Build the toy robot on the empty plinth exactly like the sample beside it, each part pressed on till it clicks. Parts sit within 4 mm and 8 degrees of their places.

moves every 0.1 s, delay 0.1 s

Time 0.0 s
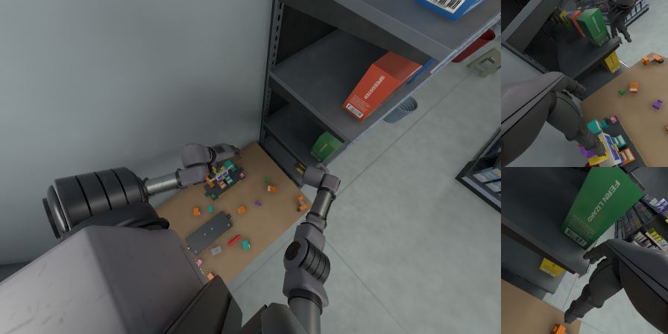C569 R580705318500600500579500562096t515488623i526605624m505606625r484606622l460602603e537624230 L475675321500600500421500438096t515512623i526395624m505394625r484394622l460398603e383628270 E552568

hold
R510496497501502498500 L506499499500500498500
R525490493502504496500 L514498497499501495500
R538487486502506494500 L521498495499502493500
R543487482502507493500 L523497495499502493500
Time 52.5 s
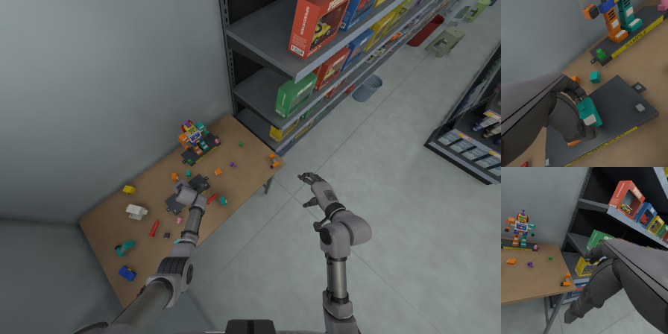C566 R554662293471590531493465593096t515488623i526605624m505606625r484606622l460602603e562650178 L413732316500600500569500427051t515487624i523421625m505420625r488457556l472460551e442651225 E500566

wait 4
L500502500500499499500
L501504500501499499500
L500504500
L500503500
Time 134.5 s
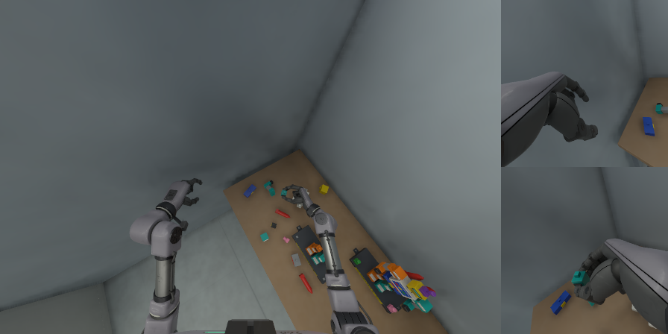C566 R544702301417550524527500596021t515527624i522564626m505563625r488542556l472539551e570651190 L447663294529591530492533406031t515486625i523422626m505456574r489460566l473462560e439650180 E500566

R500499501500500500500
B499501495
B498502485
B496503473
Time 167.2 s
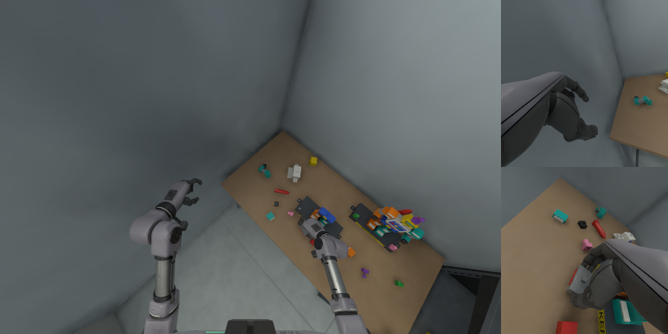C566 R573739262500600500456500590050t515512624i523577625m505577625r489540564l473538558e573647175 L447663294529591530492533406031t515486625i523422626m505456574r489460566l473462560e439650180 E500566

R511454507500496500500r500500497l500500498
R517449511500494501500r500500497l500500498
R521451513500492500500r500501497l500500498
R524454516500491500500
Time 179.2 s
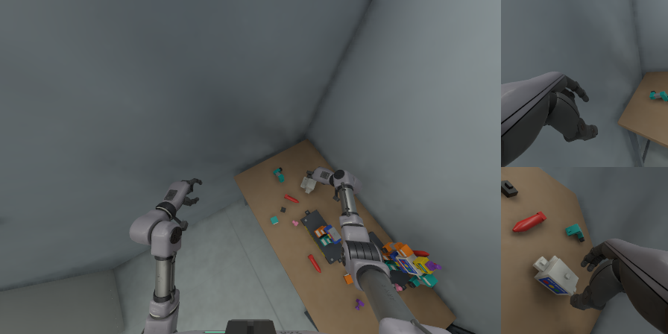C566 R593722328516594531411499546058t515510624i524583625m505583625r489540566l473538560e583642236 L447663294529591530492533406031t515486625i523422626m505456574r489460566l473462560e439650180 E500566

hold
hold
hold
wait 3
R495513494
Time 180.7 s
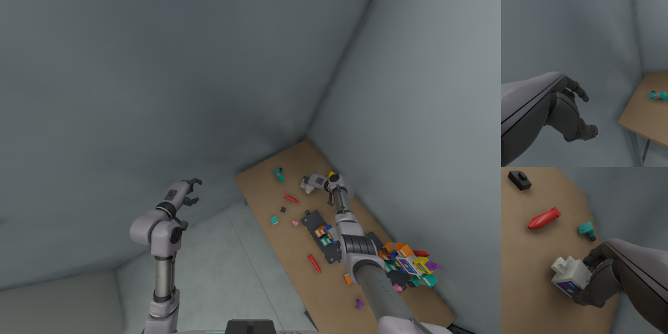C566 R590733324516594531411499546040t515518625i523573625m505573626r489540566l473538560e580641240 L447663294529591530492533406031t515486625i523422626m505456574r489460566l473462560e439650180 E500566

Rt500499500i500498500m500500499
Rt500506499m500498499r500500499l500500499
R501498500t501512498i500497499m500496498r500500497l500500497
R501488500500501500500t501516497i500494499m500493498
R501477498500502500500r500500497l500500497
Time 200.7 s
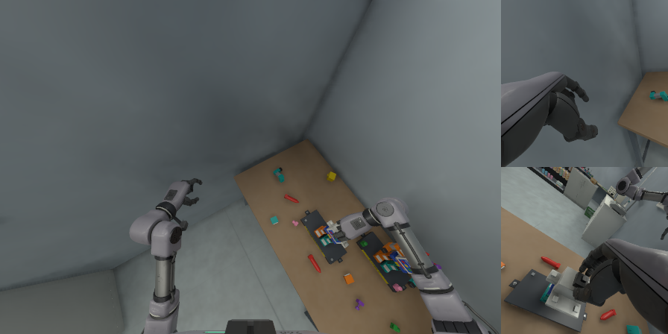C566 R598691255498600494410496456034t515521624i523571626m505570625r488542557l472539552e620624194 L447663294529591530492533406031t515486625i523422626m505456574r489460566l473462560e439650180 E500566

R502494501t500499500i500502500m500503500r500499505l500499504
R507483502i500502500r500500504l500500503
R514478503
R520483503l500500501
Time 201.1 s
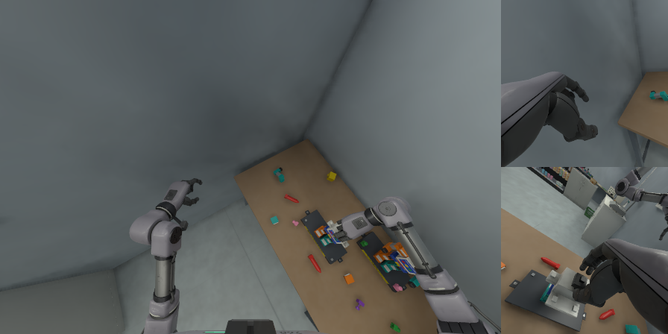C566 R600686255499600494410496456039t515520624i523574625m505574625r489540565l473537558e626618195 L447663294529591530492533406031t515486625i523422626m505456574r489460566l473462560e439650180 E500566

R518491502r500500501l500500501
R510497501
hold
hold
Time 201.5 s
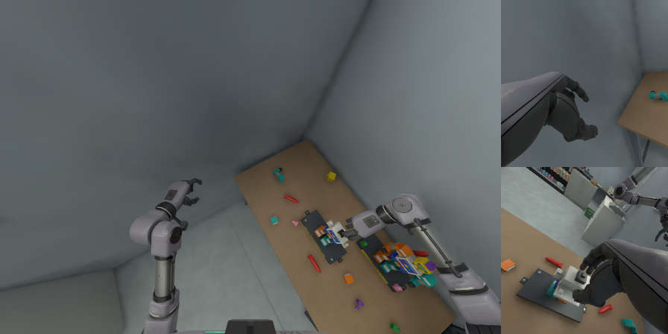C566 R606683256498600494410496456040t515520624i523574625m505575625r489540566l473537559e629613196 L447663294529591530492533406031t515486625i523422626m505456574r489460566l473462560e439650180 E500566

hold
hold
R500504500
R499508500
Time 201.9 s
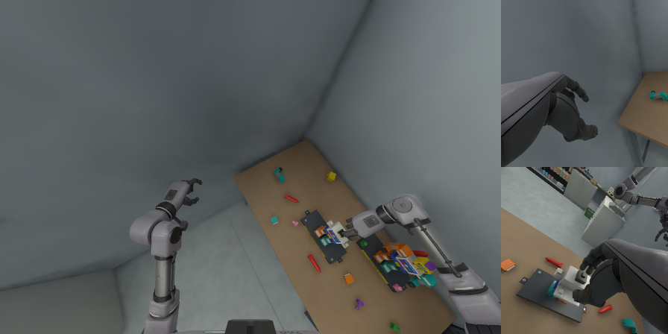C566 R606684256499600494410496456040t515520624i523574625m505575625r489540566l473537560e628614196 L447663294529591530492533406031t515486625i523422626m505456574r489460566l473462560e439650180 E500566

R498510500
R499508499500500499500
R500507499
R500508498500500498500
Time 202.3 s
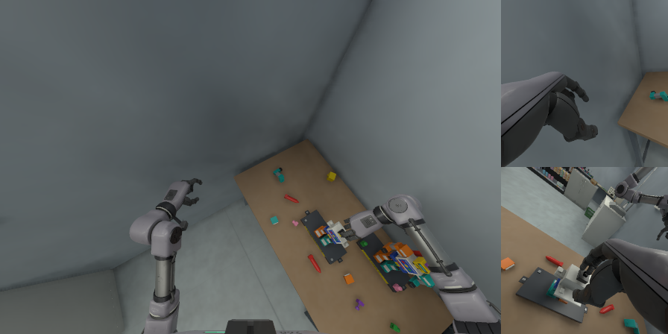C566 R605686256499600494411496456039t515520624i523574625m505573623r489540566l473537560e626617196 L447663294529591530492533406031t515486625i523422626m505456574r489460566l473462560e439650180 E500566

R499510498m500501502
R499512497500501497500m500503504
R500513497
R500513497500501497500m500506507
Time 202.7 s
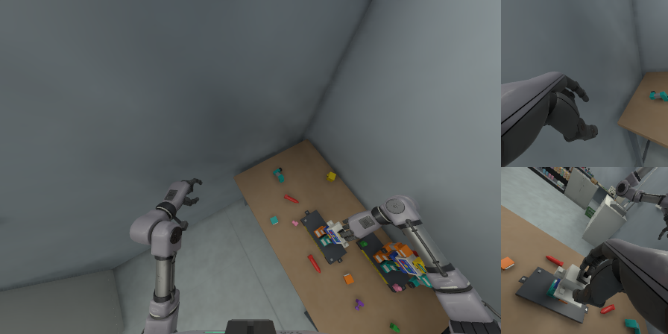C566 R604687256499600494410497456038t515520624i523574625m505570620r489540566l473537560e625618196 L447663294529591530492533406031t515486625i523422626m505456574r489460566l473462560e439650180 E500566

R501513497m500507508
Rm500509509
R502508498m500511510
R503503500500500498500m500512511
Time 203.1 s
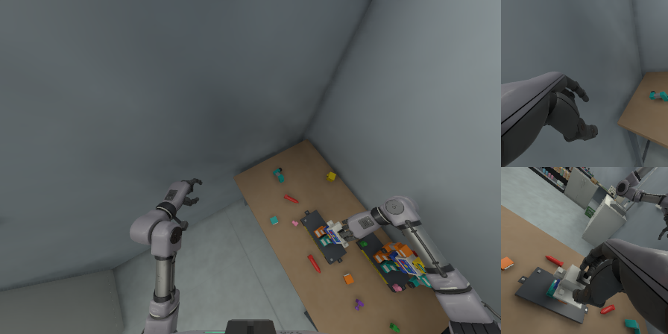C566 R604687255499600494410497456037t515520624i523574625m505569621r489540566l473537560e625618195 L447663294529591530492533406031t515486625i523422626m505456574r489460566l473462560e439650180 E500566

R504499501500500500500m500512509
R503497501
R501495500
R500493499499500499500
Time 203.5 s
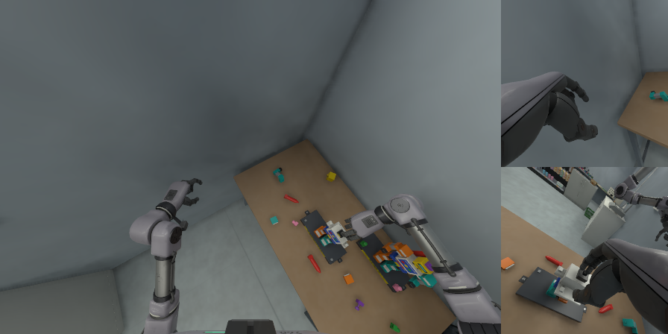C566 R606684256498600494410496456042t515520624i523574625m505580630r489540566l473537560e628615196 L447663294529591530492533406031t515486625i523422626m505456574r489460566l473462560e439650180 E500566

R500494500m500498498
R501497500m500494496
hold
Rm500497498
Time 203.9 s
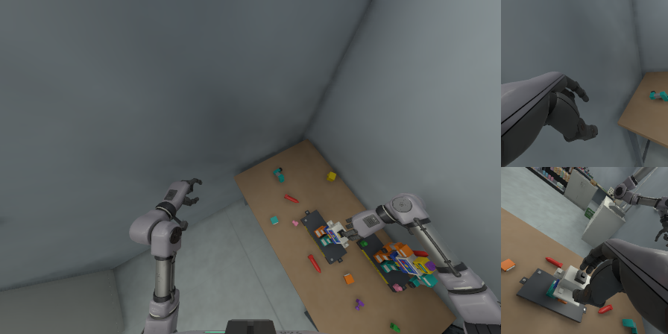C566 R606683256498600494411496456040t515520624i523574625m505575626r489540566l473537560e629613197 L447663294529591530492533406031t515486625i523422626m505456574r489460566l473462560e439650180 E500566

R500500500m500499499
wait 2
R483502506501512496500t500496500i500503500m500504500
R466503513502524492500t500495500i500505500m500505500
R456504517502529492500
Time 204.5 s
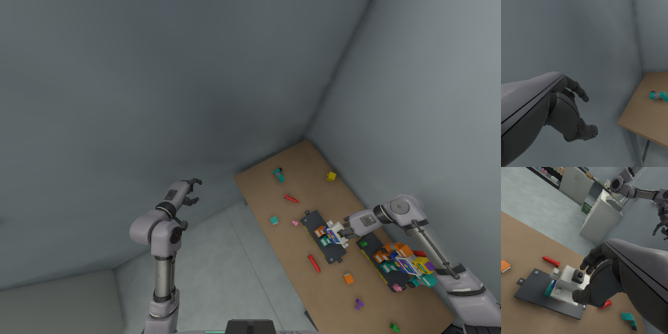C566 R602683258502600494406500465044t515518624i523576625m505577625r489540566l473537560e628614196 L447663294529591530492533406031t515486625i523422626m505456574r489460566l473462560e439650180 E500566

R456503519503531494500
R458500520504531497500
R460497520504531500500
R462494522504531502500
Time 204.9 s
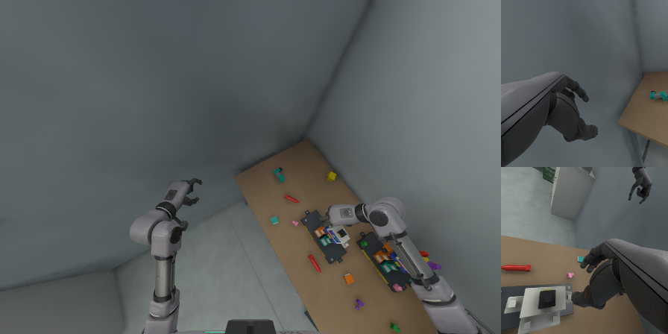C566 R582684267507600496401507515049t515515624i523579625m505579625r489540566l473537560e617626189 L447663294529591530492533406031t515486625i523422626m505456574r489460566l473462560e439650180 E500566

R464492523504531503500
R467489523505530505500
R468487522505530507500
R472485521505530509500
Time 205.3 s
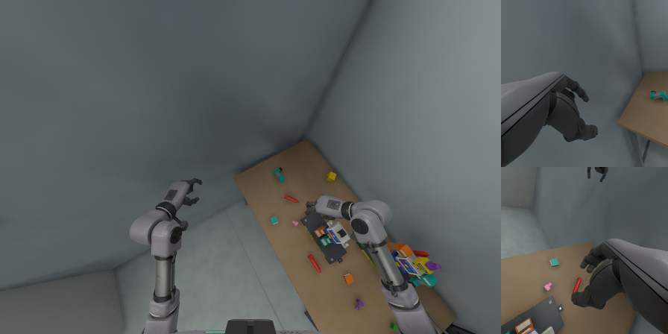C566 R568679276499600500417499556049t515515624i523579625m505579625r489540566l473537560e601639185 L447663294529591530492533406031t515486625i523422626m505456574r489460566l473462560e439650180 E500566

R476483521505529510500
R480482520506529511500
R482480520506528512500
R485480518506527513500
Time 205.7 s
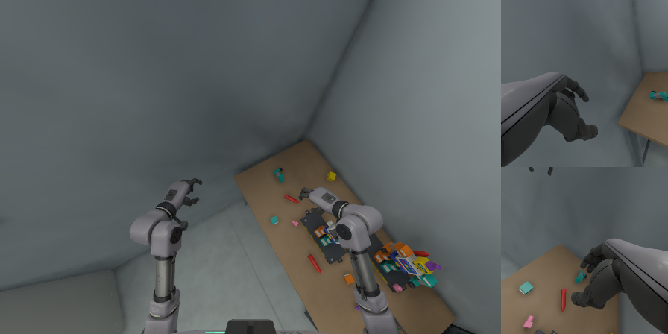C566 R559673284487599510444485581049t515515624i523579625m505579625r489540566l473537560e588645183 L447663294529591530492533406031t515486625i523422626m505456574r489460566l473462560e439650180 E500566

R489479517507527514500
R493481515507527515500
R496483512507524514500
R498489508504515509500
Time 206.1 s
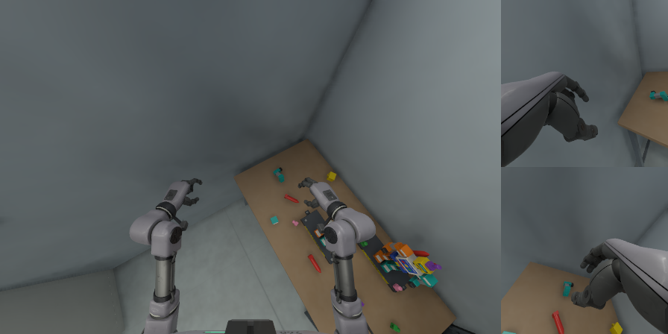C566 R555664292474593526483469594049t515515624i523579625m505579625r489540566l473537560e569649180 L447663294529591530492533406031t515486625i523422626m505456574r489460566l473462560e439650180 E500566

R499496503502506504500
hold
hold
hold
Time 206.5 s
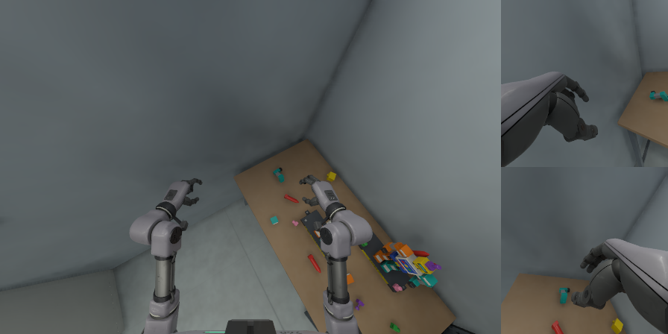C566 R554662293471590531493465594049t515515624i523579625m505579625r489540566l473537560e562650179 L447663294529591530492533406031t515486625i523422626m505456574r489460566l473462560e439650180 E500566

hold
L506512502495504499500t500499500i500501500
L511524504489507498500t500489499i499510499m500500499r500500499l500500499
L514529506487509497500t500498500i500501500m500501500r500501500l500501500
L513527504488508497500t500491499i499508499m500500499
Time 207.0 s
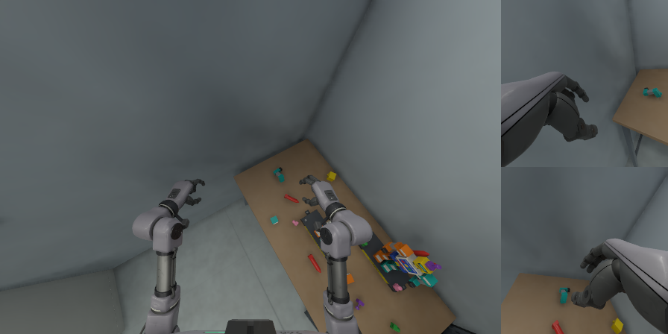C566 R554662293471590531493466594049t515515624i523579625m505579625r489540566l473537560e562650178 L449668294531593521488526404027t515483624i523425626m505456574r489460566l473462560e439651183 E500566

L508517502492505499500t500503500i500497500m500500501
hold
Lr500499500
hold
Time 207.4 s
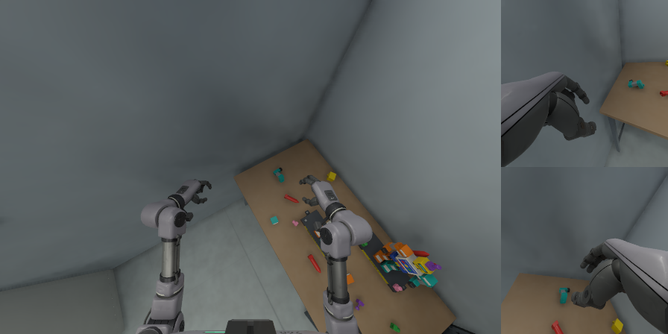C566 R554662293471590531493465594049t515515624i523579625m505579625r489540566l473537560e562650178 L453675295534594508481515403025t515481624i523425625m505457575r489461566l473463560e440652190 E500566

B500500499
B498500495
B494501487
B489501477
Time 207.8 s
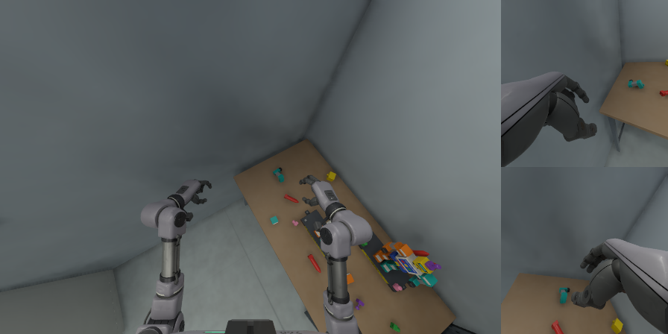C566 R554662293471590531493465594049t515515624i523579625m505579625r489540566l473537560e562650178 L453675295534594508481515403027t515482624i523425625m505457575r489460566l473463560e440652190 E500566

B484502467
B480502458
B476503450
B473504442
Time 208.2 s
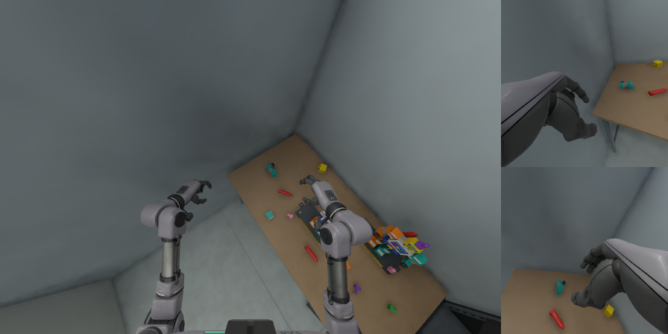C566 R554662293471590531493466594049t515515624i523579625m505579625r489540566l473537560e562650176 L453675295534594508481515403027t515482624i523425625m505457575r489460566l473463560e440652189 E500566

B469504434
B467505428
B464505423
B463506420
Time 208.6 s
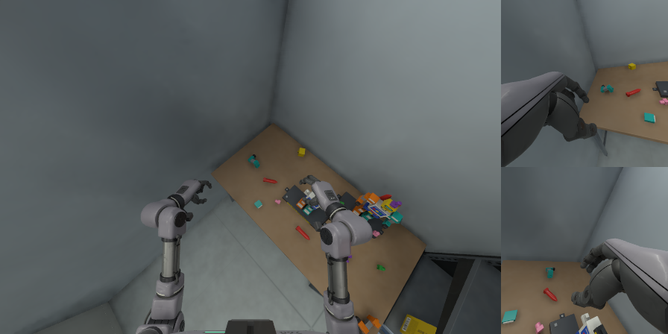C566 R554662293471590531493466594049t515515624i523579625m505579625r489540566l473537560e562650175 L453675295534594508481515403027t515482624i523425625m505457575r489460566l473463560e440652189 E500566

B461506416
B461506415
B460506414
B461506416
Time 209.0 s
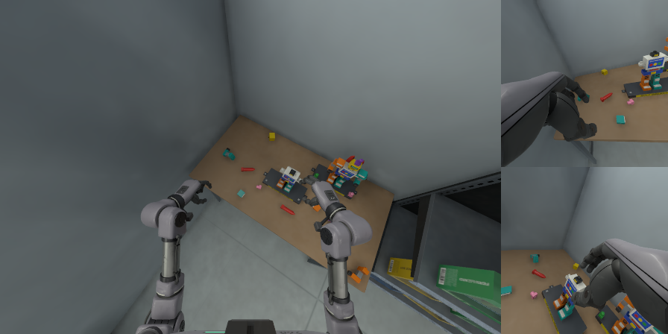C566 R554662293471590531493465594049t515515624i523579625m505579625r489540566l473537560e562650174 L453675295534594508481515403027t515482624i523425625m505457575r489460566l473463560e440652189 E500566

B462506419
B463506420
B465505424
B467505429
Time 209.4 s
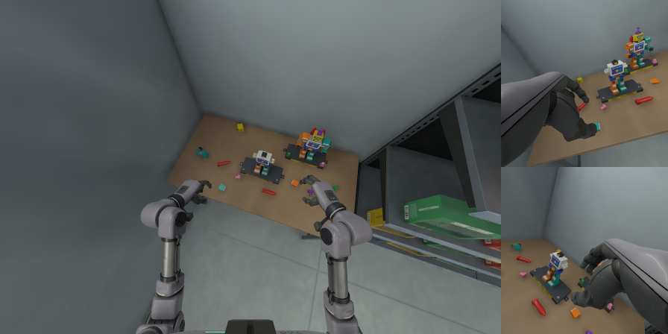C566 R554662293471590531493465594049t515515624i523579625m505579625r489540566l473537560e562650175 L453675295534594508481515403027t515482624i523425625m505457575r489460566l473463560e440652190 E500566

B470504436
L499500500 B474504444
B478503451
B481502459
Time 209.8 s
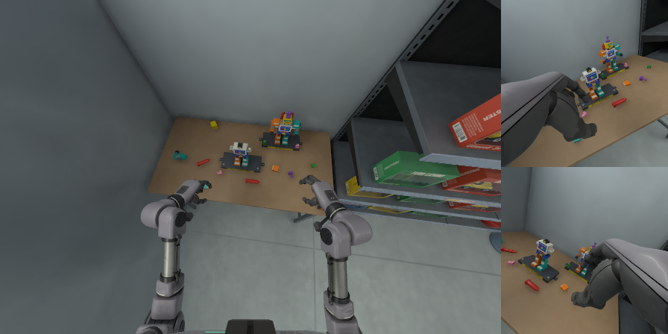C566 R554662293471590531493465594049t515515624i523579625m505579625r489540566l473537560e562650176 L453675295534594508481515403027t515482624i523425625m505457575r489460566l473463560e440652190 E500566

B485501469
B490501478
B495501488
B499500495
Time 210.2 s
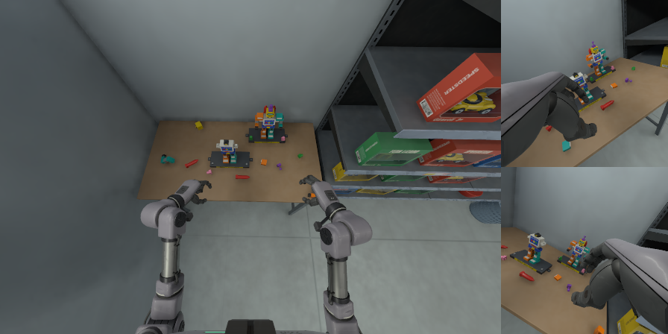C566 R554662293471590531493466594049t515515624i523579625m505579625r489540566l473537560e562650178 L453675295534594508481515403027t515482624i523425625m505457575r489460566l473463560e440652190 E500566

B504500492
B508500483
B513500472
B517500462
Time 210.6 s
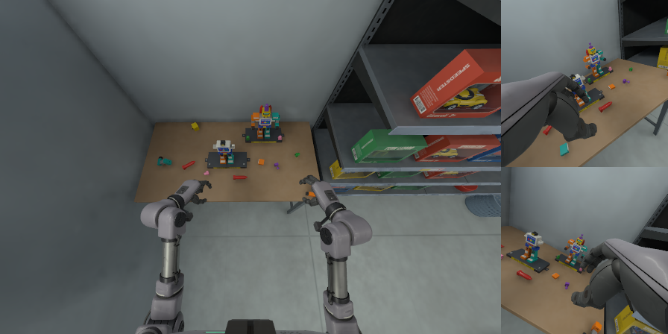C566 R554662293471590531493466594049t515515624i523579625m505579625r489540566l473537560e562650178 L453675295534594508481515403027t515482624i523425625m505457575r489460566l473463560e440652190 E500566

B521501453
R500500501 B525501446
B529500438
B531500433
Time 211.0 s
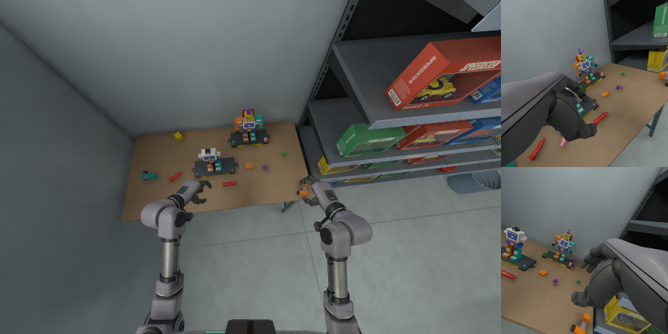C566 R554662293471590531493466594049t515515624i523579625m505579625r489540566l473537560e562650179 L453675295534594508481515403027t515482624i523425625m505457575r489460566l473463560e440652190 E500566

B533499427
B536499421
B537499418
B538500417
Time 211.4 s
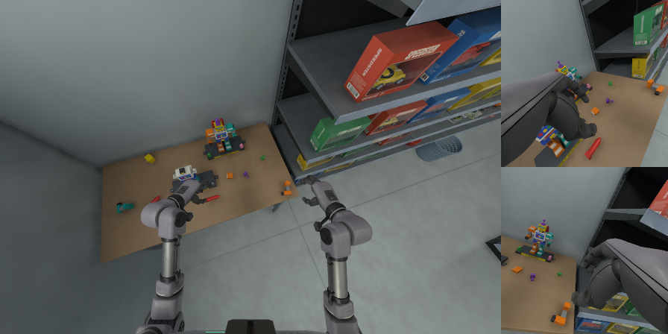C566 R554662293471590531493465594049t515515624i523579625m505579625r489540566l473537560e562650178 L453675295534594508481515403027t515482624i523425625m505457575r489460566l473463560e440652193 E500566

B539499415
B538499416
B539499415
B537500419
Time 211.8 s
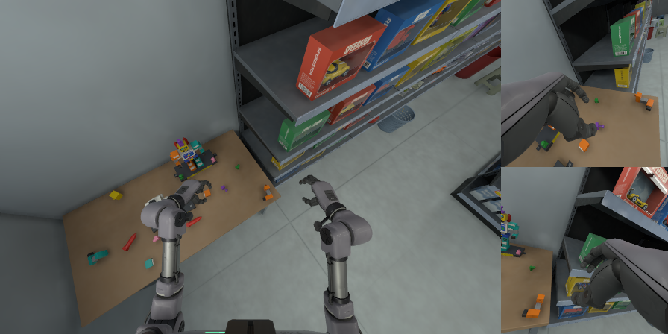C566 R554662293471590531493465594049t515515624i523579625m505579625r489540566l473537560e562650179 L453675295534594508481515403027t515482624i523425625m505457575r489460566l473463560e440652193 E500566

B536500422
B533499426
B532499431
B529500438
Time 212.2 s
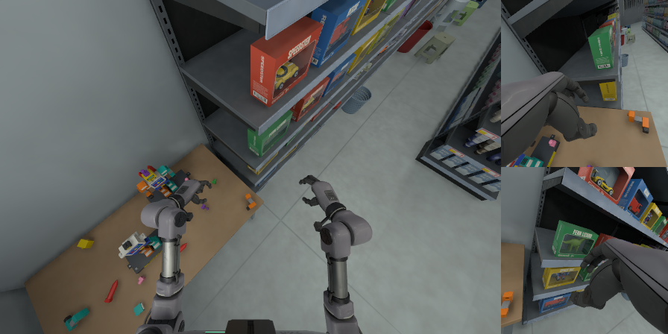C566 R554662293471590531493465594049t515515624i523579625m505579625r489540566l473537560e562650179 L453675295534594508481515403027t515482624i523425625m505457575r489460566l473463560e440652193 E500566

B525501445
B521500453
B517500461
B513500471
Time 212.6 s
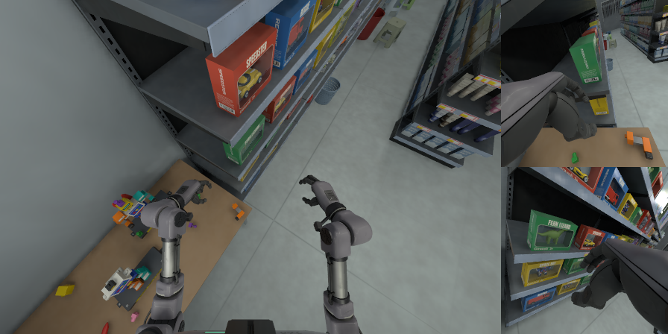C566 R554662293471590531493465594049t515515624i523579625m505579625r489540566l473537560e562650178 L453675295534594508481515403027t515482624i523425625m505457575r489460566l473463560e440652191 E500566

B509501481
B505501490
hold
hold
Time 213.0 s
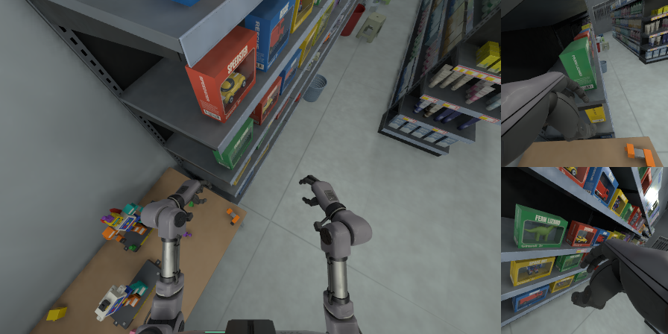C566 R554662293471590531493465594049t515515624i523579625m505579625r489540566l473537560e562650178 L453675295534594508481515403027t515482624i523425625m505457575r489460566l473463560e440652189 E500566

hold
hold
L506519498495504497500
L512539495491508495500
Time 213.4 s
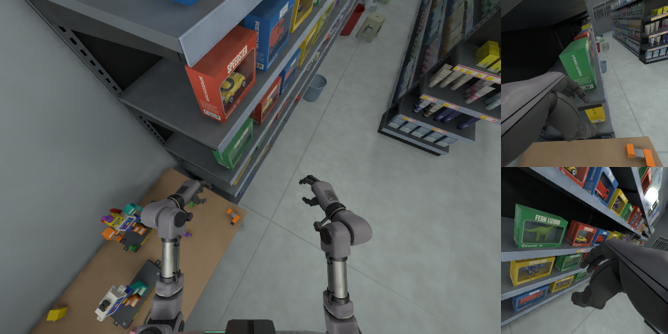C566 R554662293471590531493466594049t515515624i523579625m505579625r489540566l473537560e562650179 L453676295534594507481515403027t515482624i523425625m505457575r489460566l473463560e439652190 E500566

L515550494489511493500
L515549494489511493500
L515550494488511493500
L515549494488510493500
